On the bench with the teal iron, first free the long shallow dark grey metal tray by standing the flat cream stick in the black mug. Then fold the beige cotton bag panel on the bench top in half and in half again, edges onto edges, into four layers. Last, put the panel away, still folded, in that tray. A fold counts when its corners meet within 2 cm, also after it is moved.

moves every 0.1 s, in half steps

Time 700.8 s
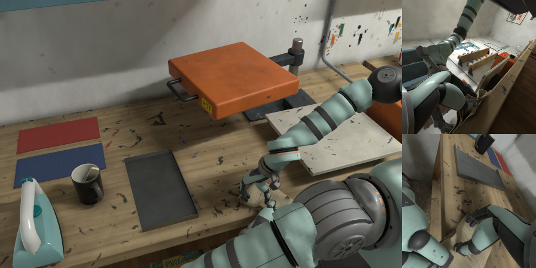C538 R537702436521597488416524548049t513509604i518570605m504570605e609614445 L548703426542550576467586461001t511470605i518458605m503455606e486658338

Ri500501501
hold
hold
R502502499498500501500t500502500i500499500m500499500 L503498498503500505500
R502502499499500503500t500507500i500496500m500498500 L503498498506500510500
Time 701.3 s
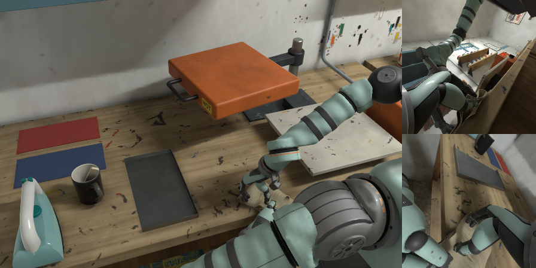C538 R537702436521597488415524548048t513509604i518569606m504569605e609614446 L549703426541550577466586462001t511470605i518458605m503455606e487658338

R503502498502500503500t501510499i500495499m500497499 L504498500508500514500
R503504498504500507500i500495499m500497499 L504498500508500514500
R503504498506500510500i500496500m500497500 L503498498507500512500
R507502496507500512500t500501500m500498501 L503498498506500510500
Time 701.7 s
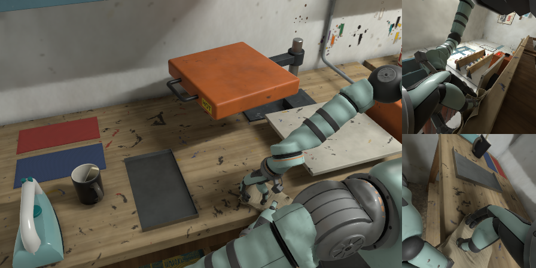C538 R537703436514599492414516549034t514518604i518564605m504565604e610614446 L549703426536549580457584468001t511470605i518458605m503455606e487658337

R507502496507500512500 L503498498505500509500
R506504499507500512500m500498501 L503498498504500507500
R506504499505500511500m500498500
R505504497505500511500 L502498499501500502500
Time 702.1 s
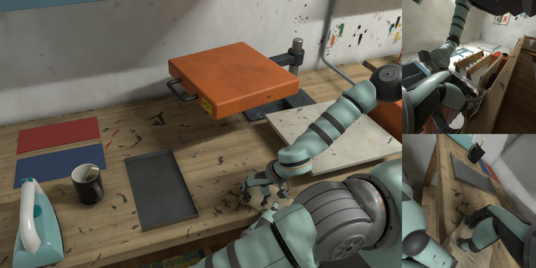C538 R537703436505600497413506549033t513518604i518563605m504563605e612614448 L549703425534548581454583470001t512471605i518458605m503456605e487659337

R505504497506500510500i500499500
R505504497506500510500t499499501
hold
L502496499
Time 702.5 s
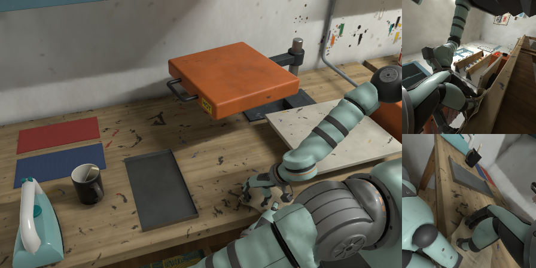C538 R537703436499600500413499549033t513518604i518562605m504563605e613615449 L549703425534548581454583470001t512471605i518458605m503457605e487659337

R504504500m500499500
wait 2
R503502501t500499500i500499500 L503496501
R502502503m500499500 L501494502
R500502504 L498492504
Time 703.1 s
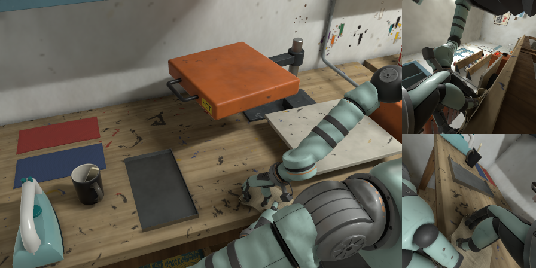C538 R537703436499600500413500549033t513517604i518562605m504562605e613615449 L549703426534548581454583470001t512471605i518458605m503457605e487659337

R501502506 L497492507499500498500
R500502507t499501500 L498494508
R499502510 L498496508
R499502510 L498496508
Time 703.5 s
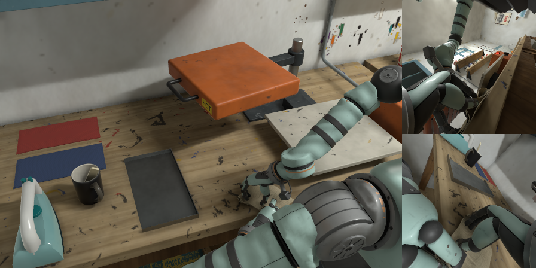C538 R536703438500600500413500549033t513516604i518561605m504562605e613615449 L548702428534548581455584470001t512471605i518458605m503457605e487658338

R499500510 L496496509497500499500
R497500511 L496498509t501490497
R496502509 L498498508499500498500
R500502507 L497496507
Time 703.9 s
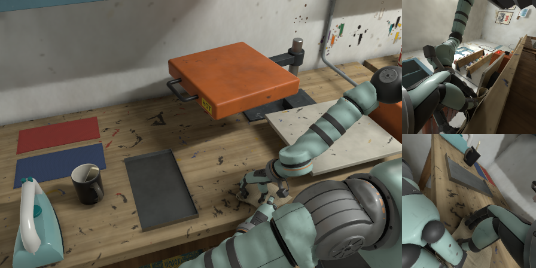C538 R535703440500600500413500549033t513516604i518561605m504562605e613616449 L547702430535549580456584468001t512471605i518458605m503457605e487658339

R500500507 L499496506
L500496504500500500500
R500502504 L499498503
hold
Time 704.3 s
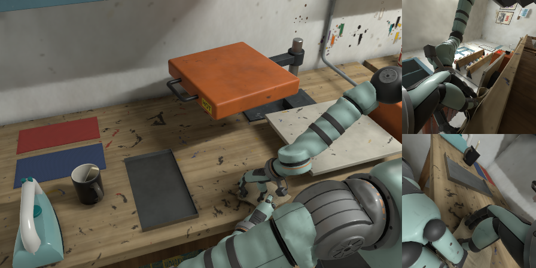C538 R535703441500600500413500549032t513517604i518561605m504562605e613616449 L546702431535549580456584469001t512471605i518458605m503457605e486658340

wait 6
L502498499
L500500500
L500502500
L500502500
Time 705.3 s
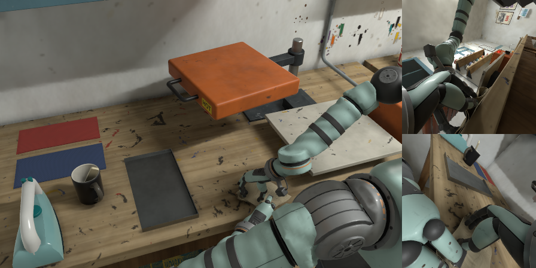C538 R535703441500600500413500549032t513517604i518561605m504562605e613616448 L546703431535548580456584469001t512471605i518458605m503457605e486658341

hold
R503500501 L503502501
R503496501
R501494502
R501490502
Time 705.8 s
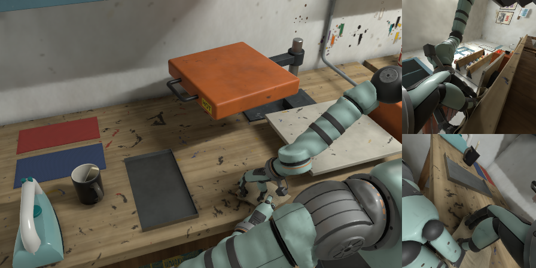C538 R535703441499600500413500549032t513518604i518561605m504562605e613616449 L546703431535548580456584469001t512469605i518457606m503456605e487658341

R502486503m500499500
R498486504496500493500
R491488505492500486500t500494500i500505500m500505500
R488486507492500484500t500493500i500506500m500507500 L502500499
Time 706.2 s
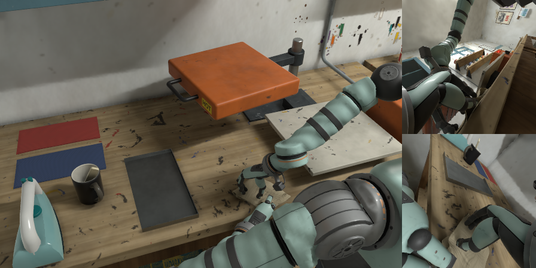C538 R534701442505600497413505549033t512517604i518562605m504562605e611613447 L546703431535549580456584469001t512469605i518457606m503456605e487658341

R488486507492500484500
R491488505493500488500t500497500
R495490503495500491500
hold
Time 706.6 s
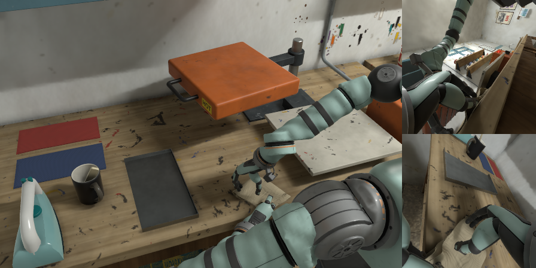C538 R532699443515599492414517549044t512511604i518567605m504568605e608613445 L546703431535548580456584469001t512469605i518457606m503456605e487658341

hold
hold
R503498498500498500500t500506500i500495500m500495500 L500500500497500495500
R505498497499496498500 L500500500494500490500
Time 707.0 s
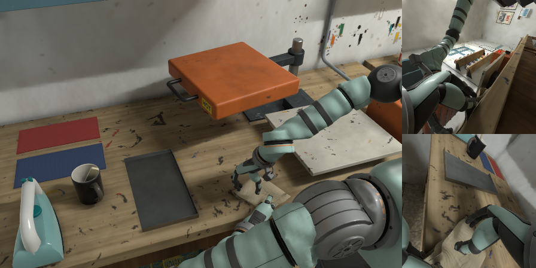C538 R532699443515598492414517548043t512512604i518566605m504567605e608613445 L546703431536549580457584468001t512469605i518457606m503456605e486658341

R507498496499492498500i500495500 L498500501491500485500
R507498496499492498500t500504500i500494500m500496500 L498500501489500481500
R510498496498490497500t500504500i500495500m500496500 L499500503487500482500
R511498495498488497500t500504500i500494500m500496500 L498500501487500482500
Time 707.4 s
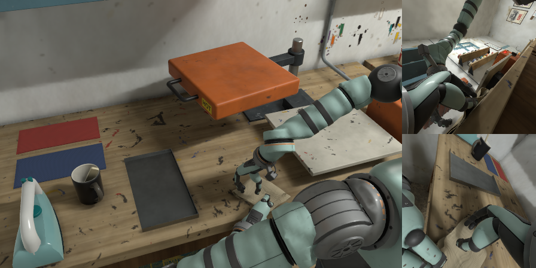C538 R533699442518598492411520542030t513518605i518559606m504561605e609613445 L545703431542550576468586461001t512469605i518457606m503456605e486658342

R510498494499488498500t500504500i500494500m500496500 L498500501489500481500
R509498495499490498500t500504500i500494500m500496500 L499500503489500481500
R509498495498490497500t500504500i500494500m500496500 L498500501490500483500
R510498494498488497500t500505500i500494500m500496500 L500500500491500485500
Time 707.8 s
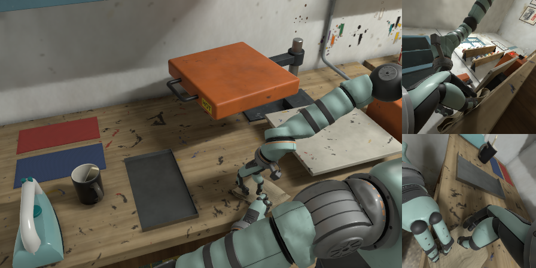C538 R534699441520598492409522535021t513522605i518553606m504557605e610613446 L545703432549550572479586454001t512469605i518457606m503456605e485657343

R510498496498490497500t500505500i500494500m500496500
R507498496499492498500t500505500i500494500m500496501
R507498496499494498500t500505500i500493500m500496500
Rt500505500i500493499m500495500
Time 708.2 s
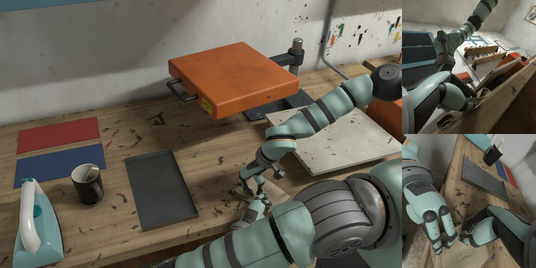C538 R536699441523597492407524528008t513528605i518545606m504552606e611613447 L545703432551550570484586451001t512469605i518457606m503455605e485657343

Rt500505500i500494499m500494500
Rt500505500i500495499m500495500
Rt500505500m500495500
Rt500506500m500494500
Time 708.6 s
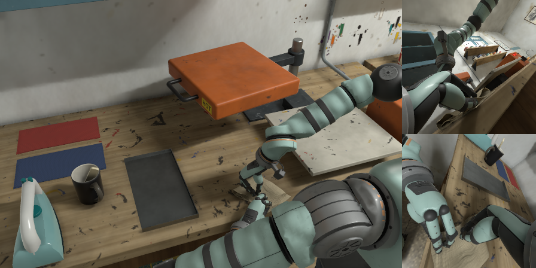C538 R536699441523597492407524527000t512532605i518540605m504545606e611613447 L545703432551550570484586451001t512469605i518457606m503455605e485657343

Rt500507499
Rt501505499i499502501m500499500
Rt501504499
hold
Rt501504499i500499500m500500499
hold
Rm500499499
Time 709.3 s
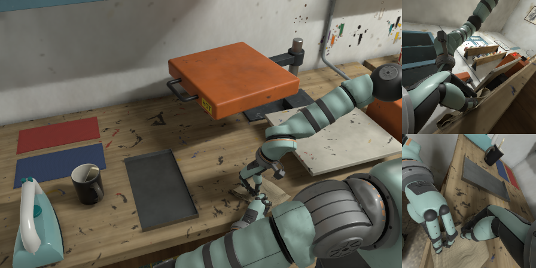C538 R536699441523597492407524527000t512535605i518543606m504543605e611613447 L545703432551550570484586451001t512469605i518457606m503455605e485657343

Rt501505498i500497499
hold
hold
Rt501505499i499497499
hold
hold
Rt501504499m500499500
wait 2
Rt501503499i500498499
hold
Rt501504498i500497499
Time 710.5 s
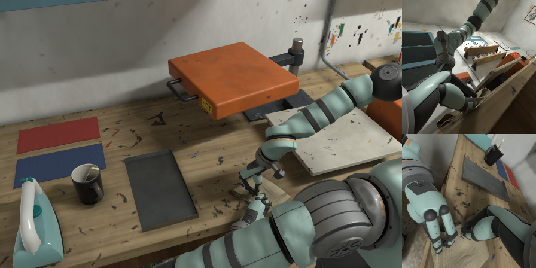C538 R536699441523597492407524527000t512535605i518543606m504543605e611613447 L545703432551550570484586451001t512469605i518457606m503455605e485657343

Rt501505498
hold
Rt501505499i499496499
hold
hold
Rt501504499i500498499
Rt501503499i500499500
hold
Rt501503499
hold
hold
Rt501504499
hold
hold
hold
Rt501503499
hold
hold
Rt501504499
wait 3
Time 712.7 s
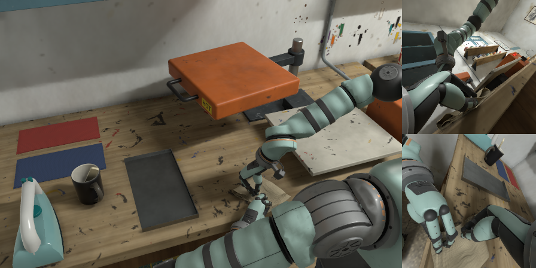C538 R536699441523597492407524527000t512535605i518542606m504542605e611613447 L545703432551550570484586451001t512469605i518457606m503455605e485657343

R506500499501494502500t501503499
R509502499501490502500
R511504498500490500500
R509504499500490500500t501504499
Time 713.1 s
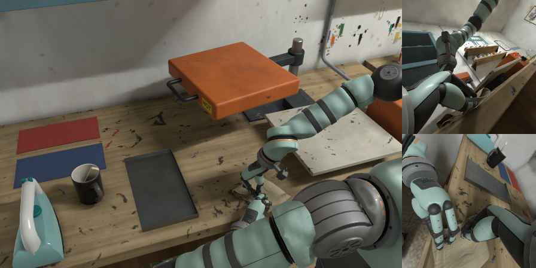C538 R537700441523597494405524522000t512535605i518542606m504542605e612614448 L545703432551550570484586451001t512469605i518457606m503455605e485657343

R506506499
R504508500t501508497i500493497m500498499
R502508499t501510496i499491496m500497498
R502506499t502510497m500497499
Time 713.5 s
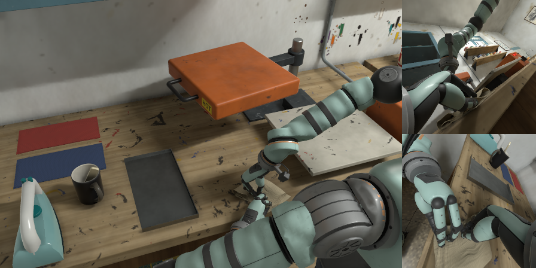C538 R538702441523597495405524520000t511535605i518539604m504542605e612616448 L545703432551550570484586451001t512469605i518457606m503455605e485657343

R503504498i499493497
R503504498t503511497m500498499
L504496500503500505500
Ri499495498 L504494500508500514500e498496504
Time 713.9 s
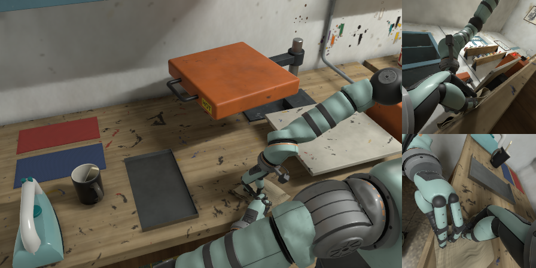C538 R538704441523597495405524520000t510535605i518538604m503541604e612616448 L545703432550550571482586452001t512470605i518457606m503456605e485657343

L503492498511500519500
L503492498513500520500
L503494498508500514500
hold
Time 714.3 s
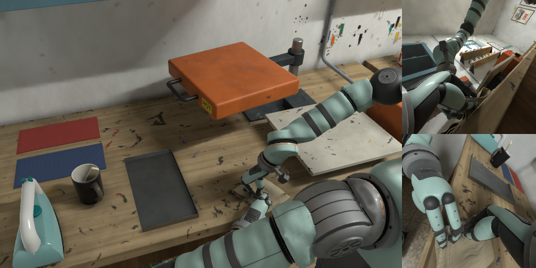C538 R538704441523597495405524520000t511536605i518538604m503541604e612616448 L545702432544550574472587459001t512470605i518457606m503456605e485656343

hold
R503498498 L503496498
R504498495 L506496494
R506498491 L506496491
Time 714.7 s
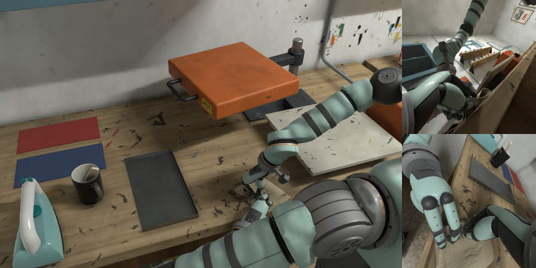C538 R538704440523597495405524520000t510537605i518538604m503541604e612616448 L545702431544550575471587459001t512470605i518457606m503456605e485656342

R507498489 L506496491501500502500
R507498489 L505498490
R507498489 L506498487501500502500
R509498488 L508496486501500502500
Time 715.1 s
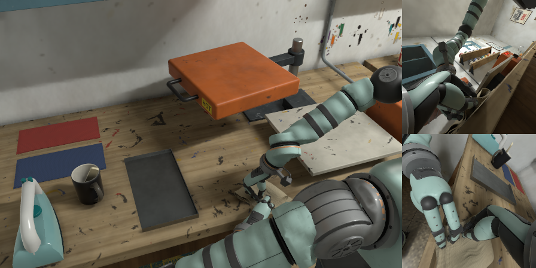C538 R539704438523597495405524520000t510537605i519538604m503542605e612615448 L546702429543550575470587460001t512470605i518457606m503456605e485656341

R509498485 L509496488501500502500
R508498486 L509498488501500502500
R508498486 L508498486501500502500
R507498489 L507498489
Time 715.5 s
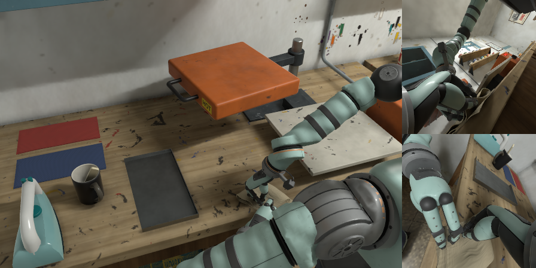C538 R540704435523597495405524520000t510537604i518538604m503542605e612614448 L547702426543550575469586460001t512470605i518457606m503456605e486656339

R506498491 L506496491501500502500
R506498491 L505496492
L503498493
hold
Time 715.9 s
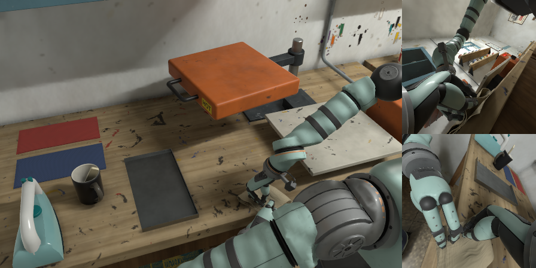C538 R541704434523597495405524520000t510537604i518538604m503542605e612613448 L548702425542550576469586460001t512470605i518457606m503456605e486656338

R503498498
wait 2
L503498498m500503499
Lt501494498i500502499m500501499
Lt501500499i500496500m500496500
L504496500t500503500i500491500m500493500
L503494498t500504500i500491500m500493500
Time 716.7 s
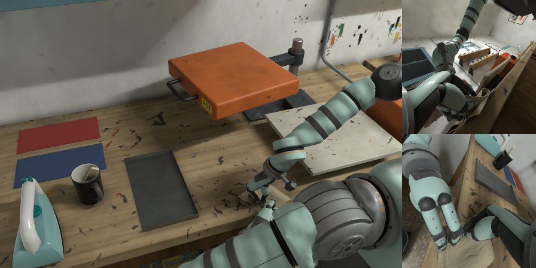C538 R541704434523597495405524520000t510537604i518538604m503542605e612613448 L548702425542550576469586460007t512471604i518452605m503451605e486657338

hold
L498498492i500498500
L495500489
L496498486
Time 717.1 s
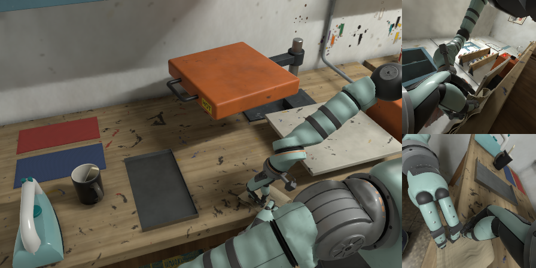C538 R541704434523597495405524520000t510537604i518538604m503542605e612613448 L547702423542550576469586460013t512474605i518448606m503448605e486656337

L494498483
L491498482
L490498480
L490500480
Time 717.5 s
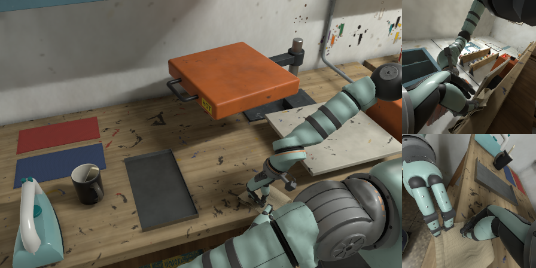C538 R541704434523597495405524520000t510537604i518538604m503542605e612613448 L545702419542550576469586460013t512474605i518448605m503448605e485653334

L490502480
L490506480499500498500
L492514484497500495500
L494518490495500491500
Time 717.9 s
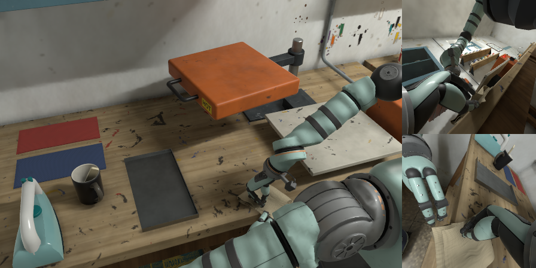C538 R541704434523597495405524520000t510537604i518538604m503542605e612613448 L542704415543550575471587459013t512474605i518448605m503448605e484652333

L496516493496500493500
L500510496498500497500
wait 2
L502496499
hold
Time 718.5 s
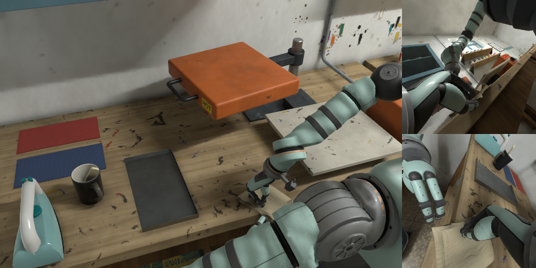C538 R541704434523597495405524520000t510537604i518538604m503542605e612613448 L542707415545550574474587458013t512474605i518448605m503448605e485653333

hold
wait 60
R502498499500500496500 L499492506503498505500t500504500i500496500m500496500
R502498499499500491500 L498488513505496509500t500510500i500490500m500491500
R501498497499500491500 L502486511505494509500i500490500m500490500
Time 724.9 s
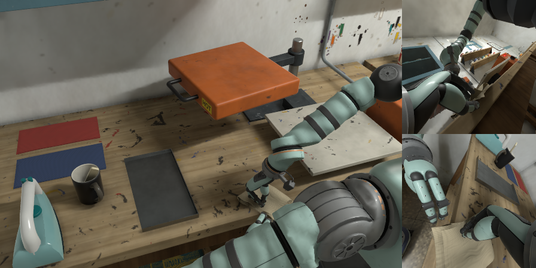C538 R541703434527596494406527520000t510537604i518538604m503542605e611614447 L541706416543550575472587459021t512477605i518444606m503444605e485653333

R501498497498500492500 L509486506501492506500
R502498499498500492500 L512488504501492506500
R502498499499500491500 L512490504503492505500
R502498499499500494500 L512492509502492503500
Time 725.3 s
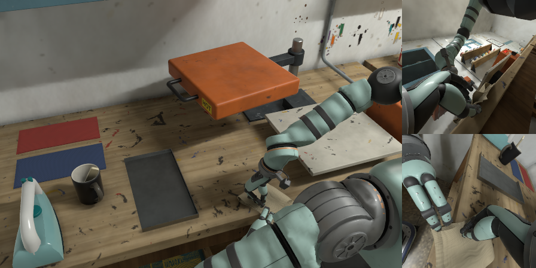C538 R541703434533594493408534519000t510537604i518538604m503542605e609615445 L542704418536550579470586459033t512483604i518438606m503437605e486654331

R502498499500500496500 L512494512502494503500
L513500513503498505500
L511504514
L510506513502500503500
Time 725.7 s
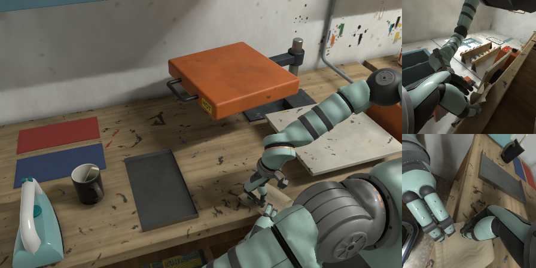C538 R541703434535593493409536519000t510537604i518538604m503542605e609615445 L544704421533550580469586459034t512483605i518437606m503437605e488658331

L510506513502500503500
L510504513502500503500
L509502515
L509498515e500506516
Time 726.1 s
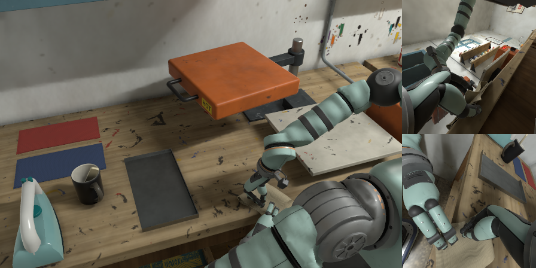C538 R541703434535593493409536519000t510537604i518538604m503542605e609615445 L546706424531549581467586461034t512483605i518437606m503437605e490661333

L508496514
L508494514
L510494513
hold
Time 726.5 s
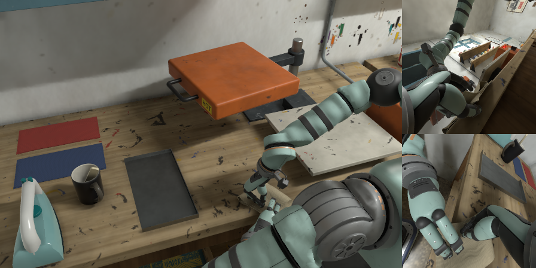C538 R541704434535593493409536519000t510537604i518538604m503542605e609615445 L548706428531549581467586460034t512483605i518437606m503437605e490662336

L503496501
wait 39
Lt500499500i500501500m500501500
L502496499t500494500i500506500m500505500
hold
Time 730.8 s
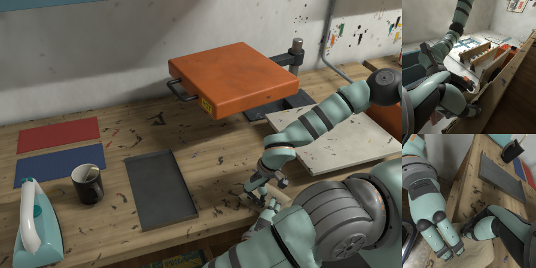C538 R541703434535593493409536519000t510537604i518538604m503542605e609615445 L548706428531549581467586460033t512483605i518438606m503438605e490662336

L501496497501500502500i500506500m500505500
L501496494500500504500t500496500i500506500m500505500
L501496494500500504500t500496500i500506500m500505500
L501496494502500503500t500496500i500506500m500505500
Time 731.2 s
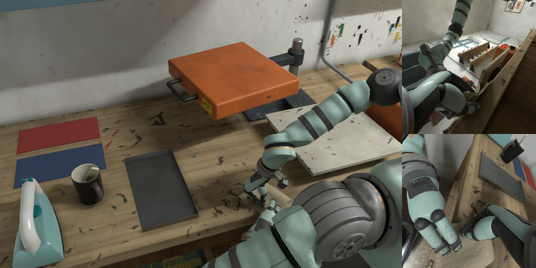C538 R541703434535593493409536519000t510537604i518538604m503542605e609615445 L548705427530550581465585461018t512476605i518447606m503445605e490662335

L501498494502500503500t500496500i500506500m500505500
L501498494503500505500t500495500i500506500m500505500
L500498496503500505500t500495500i500507500m500505500
L500498496502500503500t500495500i500507499m500505500
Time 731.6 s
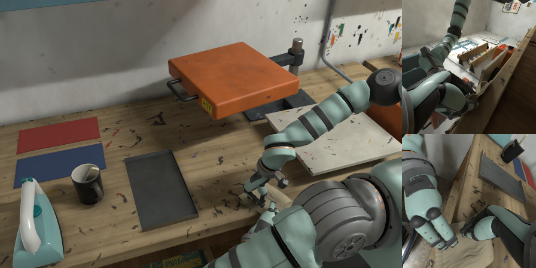C538 R541703434535593493409536519000t510537604i518538604m503542605e609615445 L547705426529549582463585462008t512472605i518452607m503451605e490661334

L500498496t500494500i500509498m500506500
L501500497t500493499i500505498m500506499
L501500497t500497499m500507499
Lt500494498i499507498m501503498
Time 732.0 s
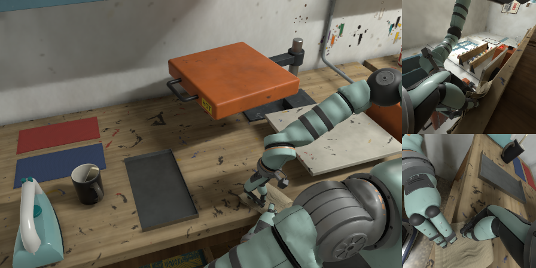C538 R541703434535593493409536519000t510537604i518537604m503542605e609615445 L547705426529549583462585463006t513471606i519453607m503453607e490661334

Lt501489497i499509497m501504498
Lt501485496i498511496m501505497
hold
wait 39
R502496499
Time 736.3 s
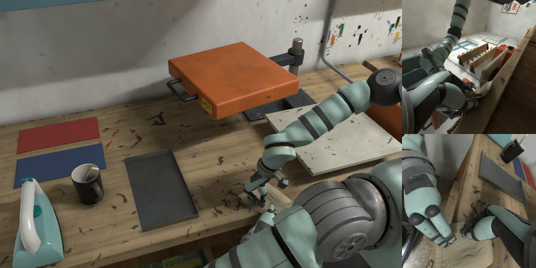C538 R541703434535593493409536519000t510537604i518537604m503542605e609615445 L547705426529549583462585463005t512470605i517453607m504454606e490661334

R502490499
R503484501
R503480501
R504476502
